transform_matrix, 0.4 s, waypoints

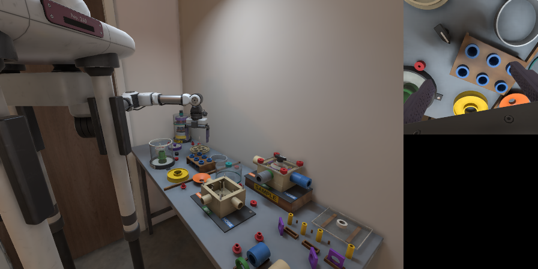R 606 -323 150, 0 0 -100, -21 -98 0, 110. Base. Camera -359 -486 491, 94 13 -31, 13 -99 -2
matrix: 0.978 -0.207 -0.005 0.606 -0.207 -0.978 0.003 -0.323 -0.005 -0.002 -1.000 0.150; gripper: 0.110
base: 0.000 0.000 0.000

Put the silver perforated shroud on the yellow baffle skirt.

matrix: 0.969 -0.249 0.000 0.623 -0.249 -0.969 0.003 -0.444 -0.001 -0.003 -1.000 0.062
